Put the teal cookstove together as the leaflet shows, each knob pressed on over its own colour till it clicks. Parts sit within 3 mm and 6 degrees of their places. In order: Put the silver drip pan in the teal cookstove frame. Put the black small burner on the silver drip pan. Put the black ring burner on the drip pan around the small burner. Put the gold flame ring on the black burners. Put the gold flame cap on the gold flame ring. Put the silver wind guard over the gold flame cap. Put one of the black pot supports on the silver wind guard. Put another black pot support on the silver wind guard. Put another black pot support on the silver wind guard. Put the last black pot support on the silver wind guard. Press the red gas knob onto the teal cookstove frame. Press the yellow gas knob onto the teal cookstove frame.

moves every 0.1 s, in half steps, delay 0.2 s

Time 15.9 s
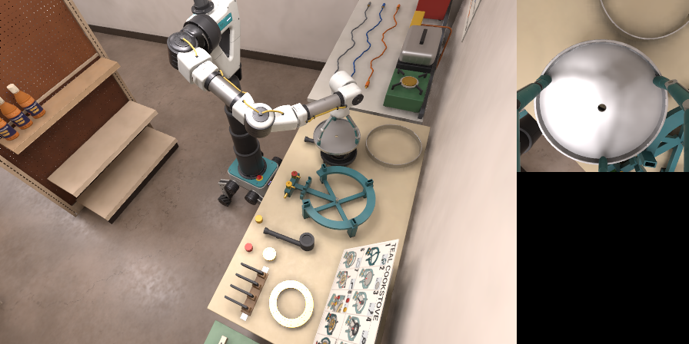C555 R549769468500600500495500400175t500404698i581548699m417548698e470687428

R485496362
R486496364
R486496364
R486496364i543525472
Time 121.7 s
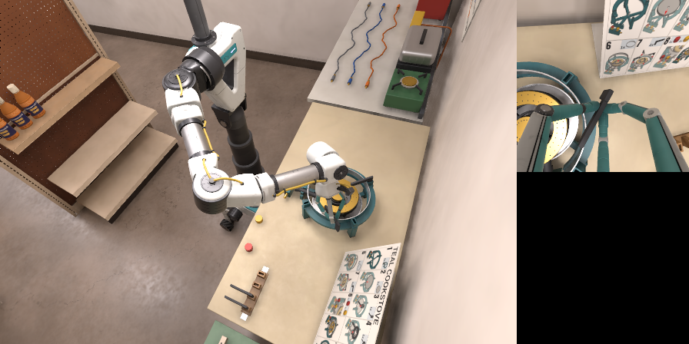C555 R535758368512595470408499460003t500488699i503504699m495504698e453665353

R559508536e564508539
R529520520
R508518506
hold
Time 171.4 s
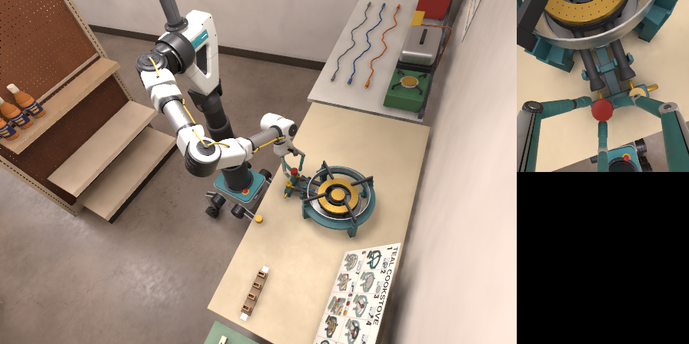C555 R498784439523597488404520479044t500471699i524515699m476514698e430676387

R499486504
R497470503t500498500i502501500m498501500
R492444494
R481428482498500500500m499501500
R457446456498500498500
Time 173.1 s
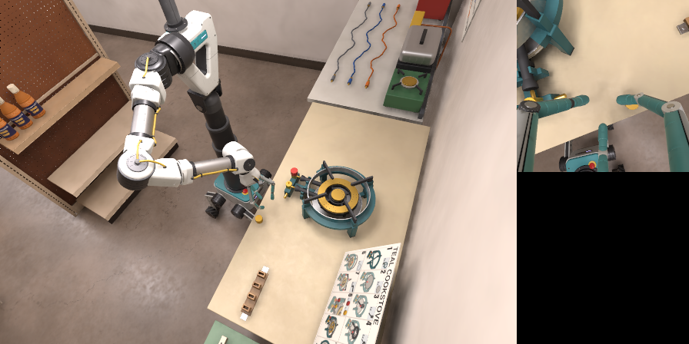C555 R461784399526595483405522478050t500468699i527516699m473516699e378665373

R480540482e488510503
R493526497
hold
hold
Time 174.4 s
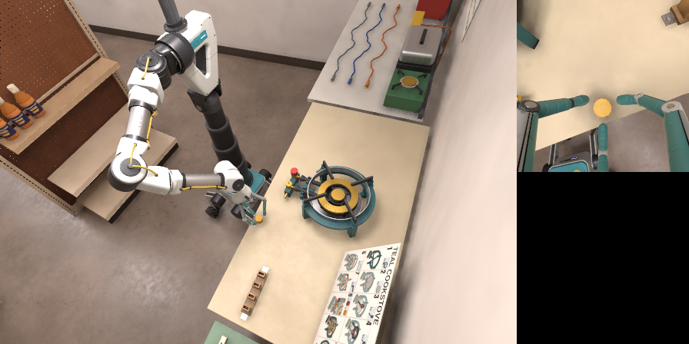C555 R455799392527595481405522476050t500468699i527516699m473516699e378670374

R501510504500500500500t500504500m504498500
Rt500504500i497498500m502498501
R500502500500502500500t500504500i497498500m502498501
Rt500504500i497498500m502498501
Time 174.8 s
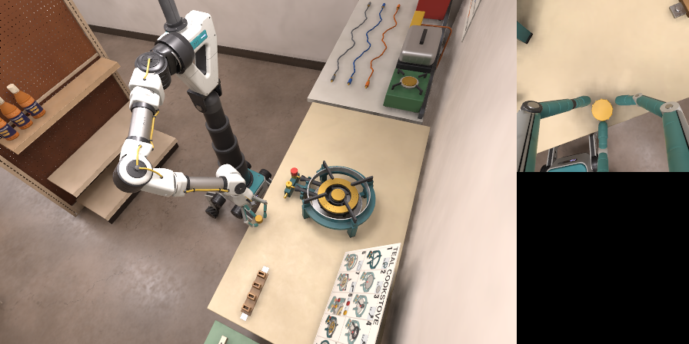C555 R455802392527595482406522475041t500473699i524514699m478513698e379672374

Rt500504500i497498500m502499501
Rt500504500i497498500m502499501
R498498502500502498500t500504500i497498501m503499501
Rt500499500i497498501m499501501
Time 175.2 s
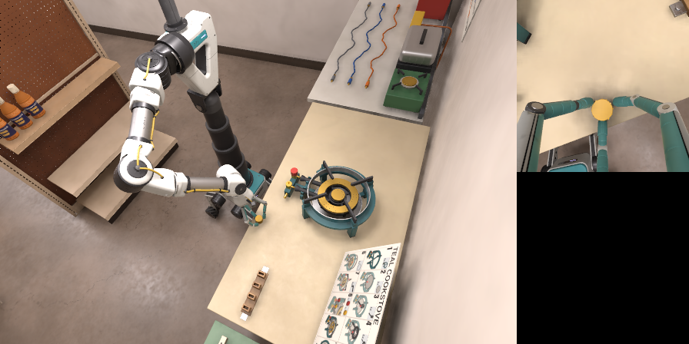C555 R455803391526595482405522476031t500478699i520511699m482510699e379672374

Rt500501500i499500500m500500501
R498500502500502500500t500513496i486492494m514492495
R500498502t500525491i472484487m528484487
R500488502t500532487i462479481m538478480
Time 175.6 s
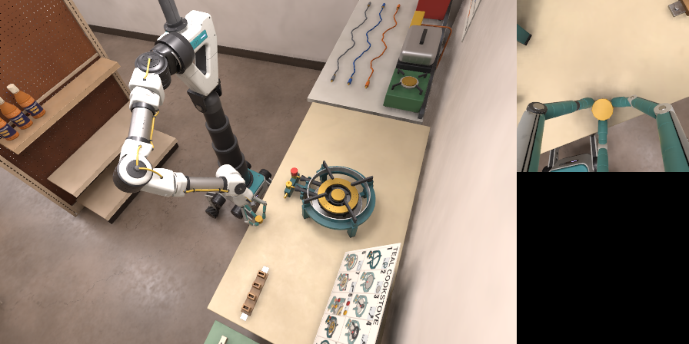C555 R455802391527595482405522477028t500479699i518510699m483509699e379672374

R500472502t500530488i463479482
R504444507e483470496
R512420516m537477481
R533412536500500502500
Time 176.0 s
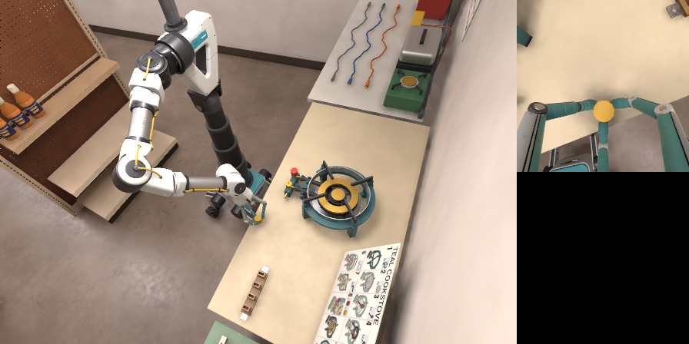C555 R455799391527595482405522477025t500482698i517511698m485510698e377670374

R556418555503500505500
R576432575504500507500
R589442584504500509500e603494501
R592452590504500509500e616494506
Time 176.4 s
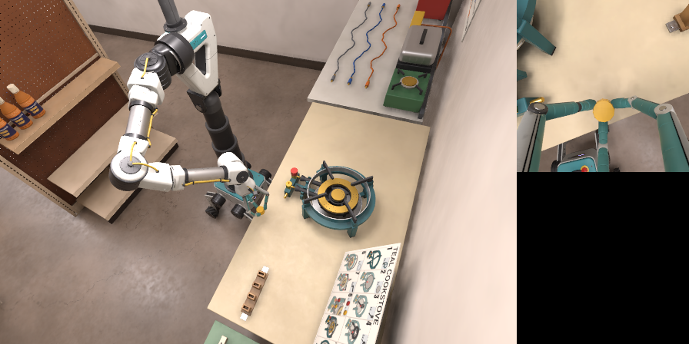C555 R463786398525595483405521478025t500482698i517511698m485510699e382666373

R592454590504500507500e618492512
R592456590506500507500
R590456590506500507500t500527490
R585466583506500507500
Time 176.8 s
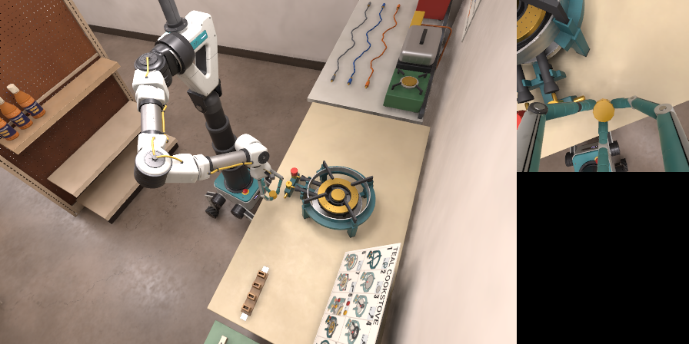C555 R478779412520597485404517478025t500482698i517511698m485510699e402665375

R572480572503500505500
R546502547503500503500
R522516526
R506516509
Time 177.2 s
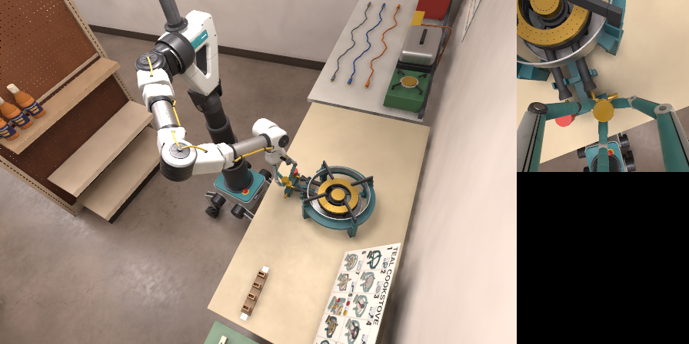C555 R490775424517598488403514479025t500482698i517511698m485509699e418667379

R501510504
hold
hold
hold
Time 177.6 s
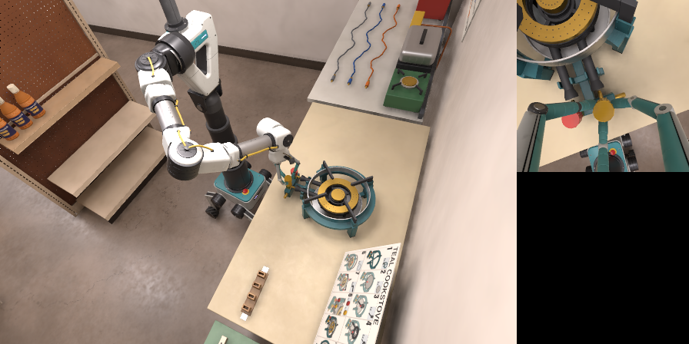C555 R491777425517598488403514479025t500482698i517511698m485509699e419668380

hold
R499500504498500502500
R501502504497500505500
R501506506495500507500
R504508507496500509500
R501510506
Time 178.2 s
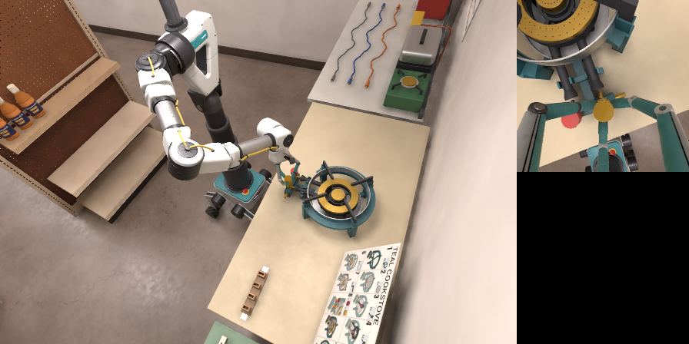C555 R491778425515598488403513479025t500482698i517511698m485509699e421669381

R501510506497500505500i463478481m537477480
R498510502
R498510502
R498512502
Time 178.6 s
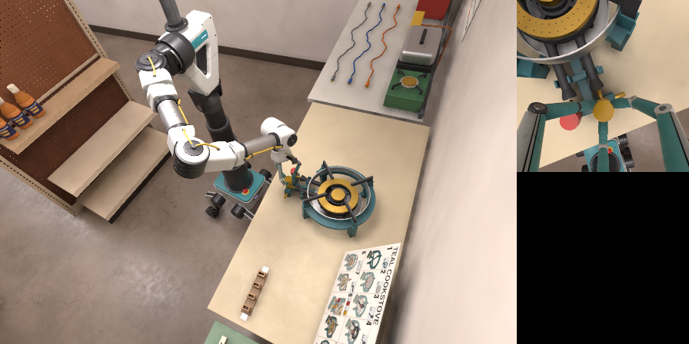C555 R492780426512598486403508478025t500482698i517511698m484509698e424670382

R501514504
hold
R498506502
Re498498498
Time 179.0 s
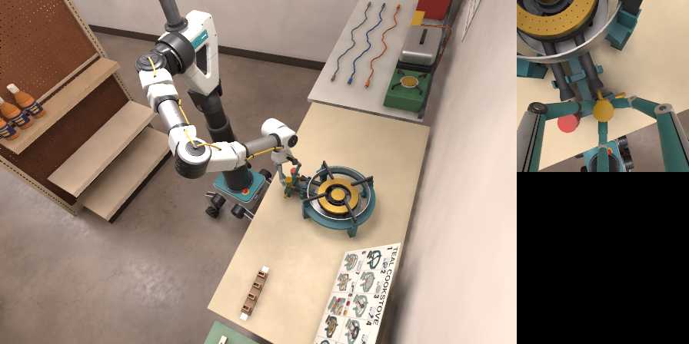C555 R492782426511598486403508478024t500482698i517510698m484509698e425671383

hold
hold
hold
R498502502
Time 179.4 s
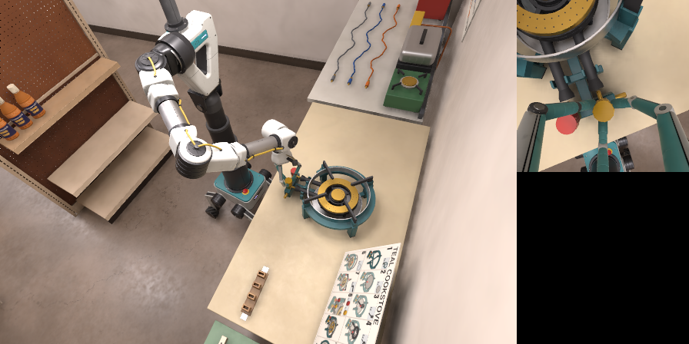C555 R492783426512598486403508478024t500482698i517510698m484509698e425671383

R498508502
R498514502
R498518502
R498522502t500526491
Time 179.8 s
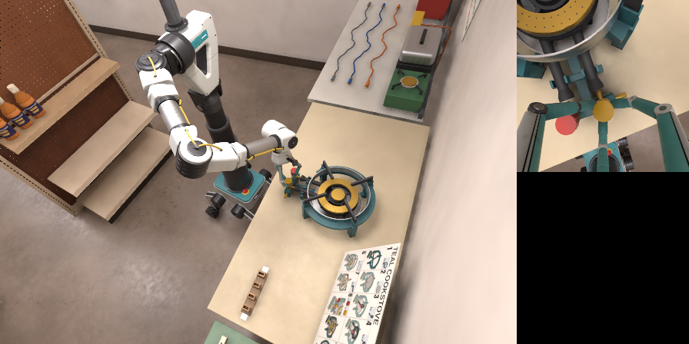C555 R492784426512598486403508478024t500482698i517510698m484509698e425671383

R498524502498500500500
R498522500t500529489i464479483m536479482
hold
R498516500
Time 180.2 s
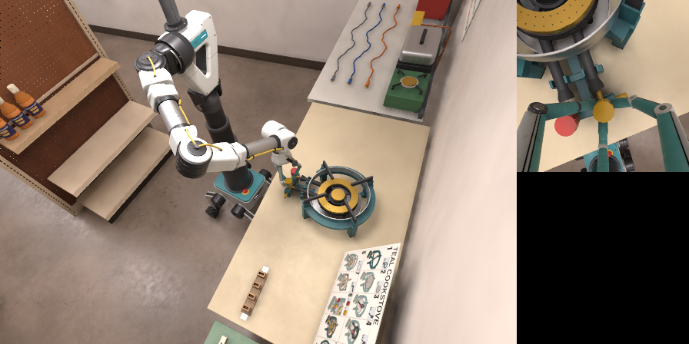C555 R492784426512598485403509478024t500482698i517510698m485509698e425672383

R498510500
R496502501
R496496501
R496492501
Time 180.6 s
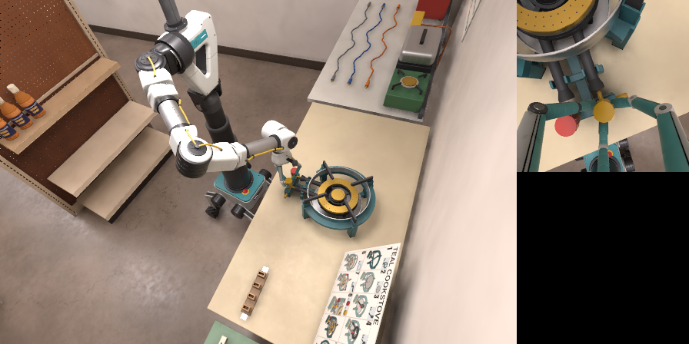C555 R492784426512598485403509478024t500482697i517510698m485510698e425672383

R496488501
hold
hold
hold
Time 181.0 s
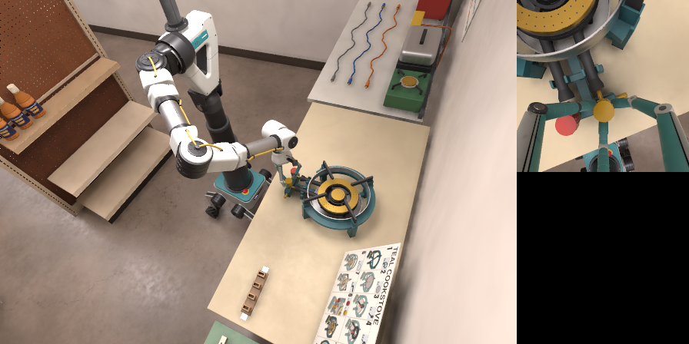C555 R492784426512598485403508478024t500482698i517510699m485510698e425671383

R498494502
R498496502t500522492i472483487m528483487
Rt500507498i490494497m510494497
R498496502t500499500i501500500m499500500
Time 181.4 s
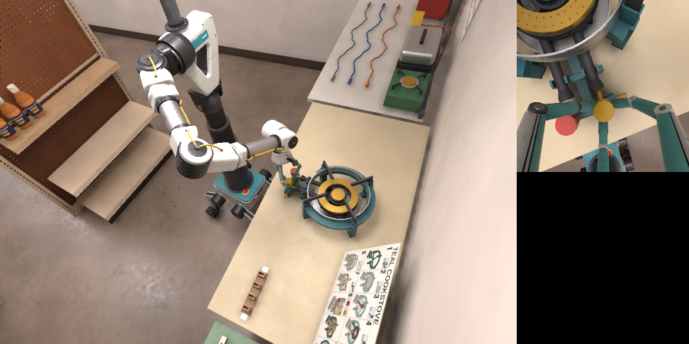C555 R492784426512598485403508478025t500482697i517511699m485510698e425671383

Rt500499500i501501500m499501500
Rt500499500i501501500m499501500
Rt500499500i501501500m499501500
Rt500494500i505502500m494503500
Rt500491501i506503500m493504500
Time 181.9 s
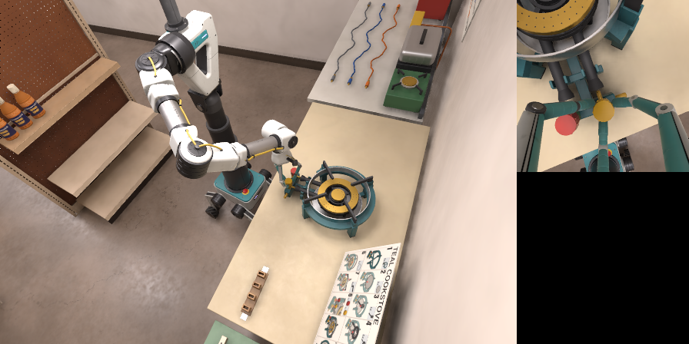C555 R492784426512598485403508478030t500479698i520512699m482511699e425671383

hold
Rt500497501
Rm499500500
R499486504
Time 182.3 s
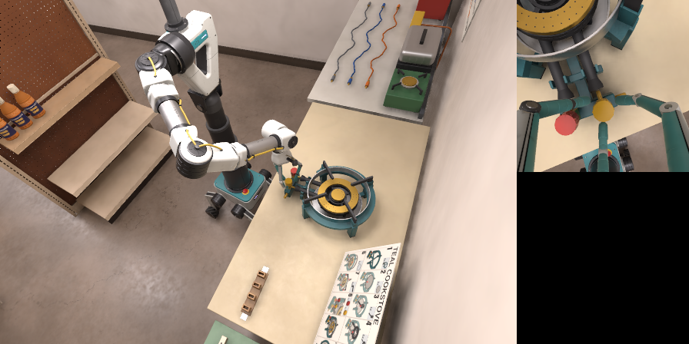C555 R492784426512598485403508478046t500470699i525515699m475515699e425671383

R499470504
R500440502e491464490
R500412502e486448485
R500386502e481434482
R499374504
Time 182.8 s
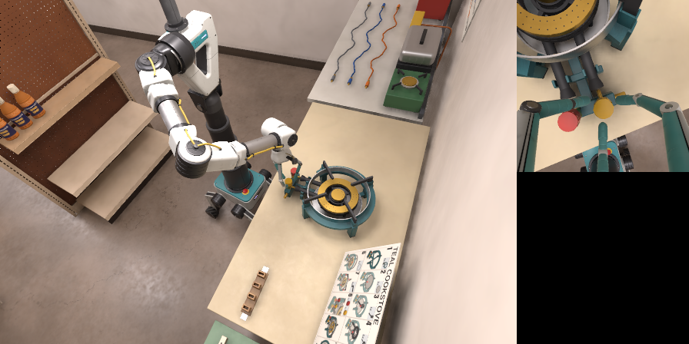C555 R492778426512598485403508478046t500471699i525515699m475515699e424667382

R499372504
R499382504
R501406504
R498434502
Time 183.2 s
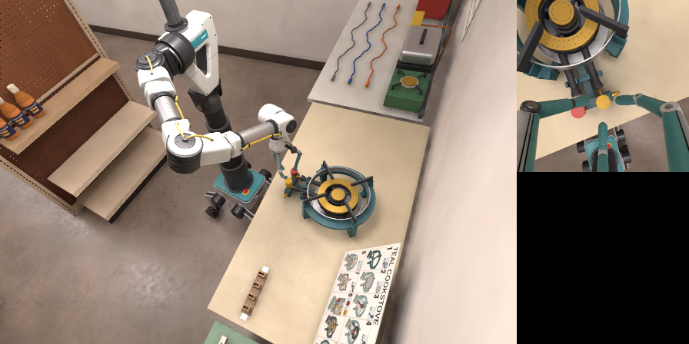C555 R492758426512598485403509478046t500471699i525515699m475515699e421656380

R498462502
hold
hold
hold
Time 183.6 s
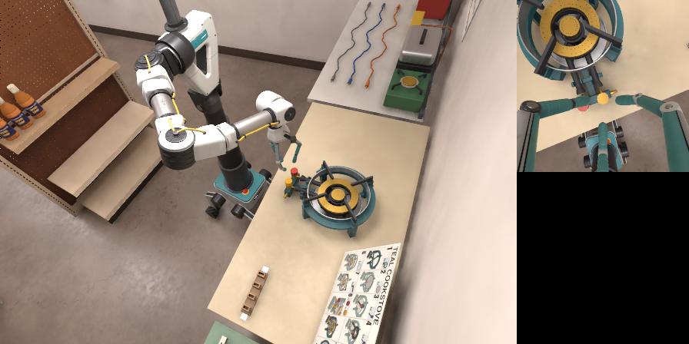C555 R492748426512598485403509478046t500471699i525515699m475515699e420652379

hold
hold
hold
hold
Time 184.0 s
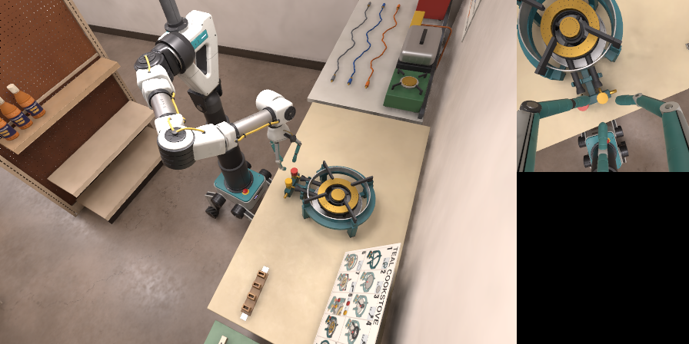C555 R492747426512598485403508478046t500471699i525515699m475515699e420652379

hold
hold
hold
hold
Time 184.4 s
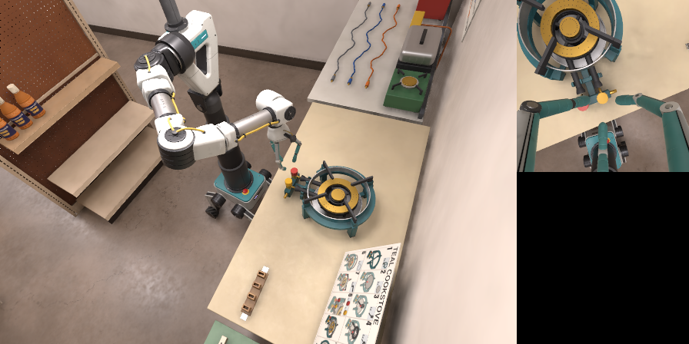C555 R492747426512598485403508478046t500471699i525515699m475515699e420652379

done
